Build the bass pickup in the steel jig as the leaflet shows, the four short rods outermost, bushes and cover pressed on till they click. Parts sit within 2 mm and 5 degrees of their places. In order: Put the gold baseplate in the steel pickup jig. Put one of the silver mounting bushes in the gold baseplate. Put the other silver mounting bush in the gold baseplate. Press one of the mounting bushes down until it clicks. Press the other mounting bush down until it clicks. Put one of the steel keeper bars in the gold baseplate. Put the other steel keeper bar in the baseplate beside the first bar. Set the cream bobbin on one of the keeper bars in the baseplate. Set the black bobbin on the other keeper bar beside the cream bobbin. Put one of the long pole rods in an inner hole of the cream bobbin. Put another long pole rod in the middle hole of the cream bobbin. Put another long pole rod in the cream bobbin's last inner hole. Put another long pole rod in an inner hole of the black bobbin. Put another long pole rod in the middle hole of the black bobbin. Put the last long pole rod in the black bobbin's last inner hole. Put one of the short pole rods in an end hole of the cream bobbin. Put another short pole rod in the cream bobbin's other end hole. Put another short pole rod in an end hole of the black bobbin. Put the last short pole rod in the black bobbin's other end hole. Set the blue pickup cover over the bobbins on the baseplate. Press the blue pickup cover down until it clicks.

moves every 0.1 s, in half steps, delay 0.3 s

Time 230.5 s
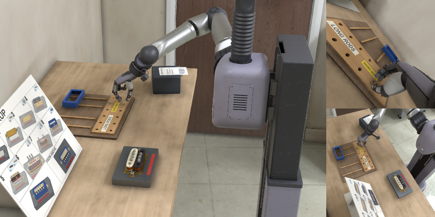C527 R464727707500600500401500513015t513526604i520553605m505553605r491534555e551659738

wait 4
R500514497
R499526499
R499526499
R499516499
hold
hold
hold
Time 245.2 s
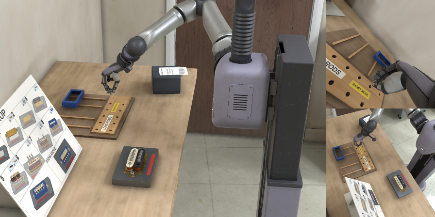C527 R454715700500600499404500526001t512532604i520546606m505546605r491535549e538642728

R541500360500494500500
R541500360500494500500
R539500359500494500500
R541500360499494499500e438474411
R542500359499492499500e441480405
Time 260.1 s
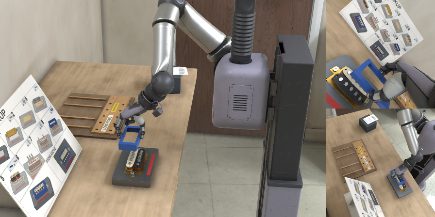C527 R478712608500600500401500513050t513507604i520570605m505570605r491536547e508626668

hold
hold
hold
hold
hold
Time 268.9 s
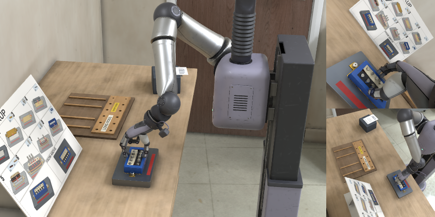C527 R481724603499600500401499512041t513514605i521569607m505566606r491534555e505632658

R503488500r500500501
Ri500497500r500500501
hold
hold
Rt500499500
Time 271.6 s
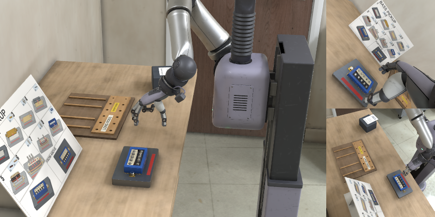C527 R492695602500600500401500512070t513498604i520580605m505581605r491534555e516619668

hold
hold
hold
hold
hold
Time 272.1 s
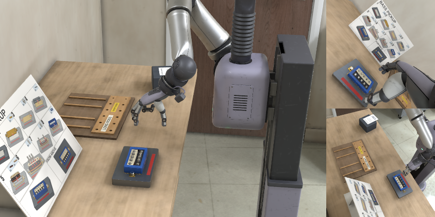C527 R492695602500600500401500512070t513498604i520580605m505581605r491534555e516619668

done
